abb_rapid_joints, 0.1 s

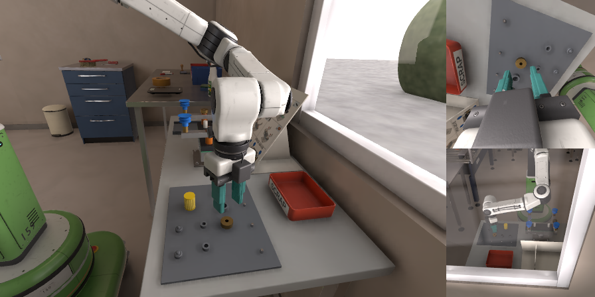R joints -11 64 104 92 -62 -79 -24, 645 -295 81, 1 0 -100, -89 -45 -1, 40. Torso joints 561. Base. Camera 564 -649 395, 16 88 -45, 99 -16 3
MoveAbsJ [-10.8,63.5,103.8,91.9,-62.0,-78.5,-24.2], vmax, fine, tool0;
g_MoveTo 40.4;
Set_torso [561.0];
Set_base [0.0,0.0,0.0];

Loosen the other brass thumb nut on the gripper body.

MoveAbsJ [-12.2,59.1,99.6,92.1,-58.1,-82.9,-21.7], vmax, fine, tool0;
Set_base [0.1,0.1,0.0];
